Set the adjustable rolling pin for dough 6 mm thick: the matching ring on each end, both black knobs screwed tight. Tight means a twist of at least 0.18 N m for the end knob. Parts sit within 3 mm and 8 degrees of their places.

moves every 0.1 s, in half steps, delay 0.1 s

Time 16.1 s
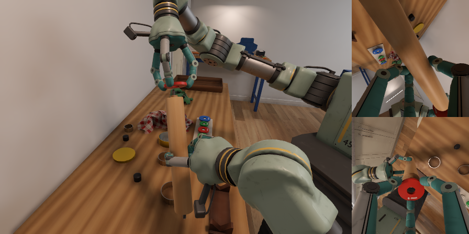C528 R498535356511588453521544587049t500472647i525515646m466521647e537523419 L509572338461547579409490461026t500547646i505494643m495494643e571577243

R504518487
R506514489e490520486
R505512491
R505510491
hold
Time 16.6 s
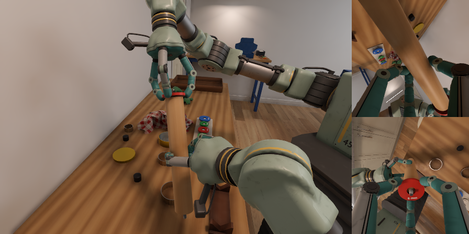C528 R498540353511588453521544587049t500472647i525515646m466521646e535528418 L509572338461547579409490461026t500547646i505494643m495494643e571577243

R505500497
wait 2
Rt500502499i497499499m504497499
Rt500500501i499500500m500500501
Rt500498500i501501500m499501500
Rt500497500i502501500m498501500
Rt500496499i504502500m497502499
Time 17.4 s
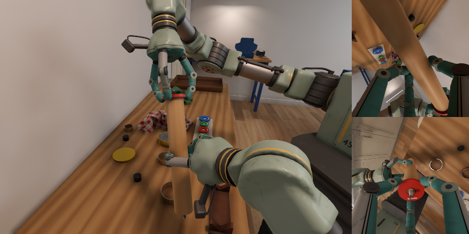C528 R498540352511588453521544587051t500471647i526515646m464521647e535529418 L509572337461547579409490460026t500547646i505494643m495494643e571578243

R504494499t500489500i508504500m493504500
R502478507t500483500i514508500m488506500
R498462520t500503500i496497500m504497500
R486458538503496503500t500506500i496497500m510494500
R471468552506492506500t500512500i491494500m510494500
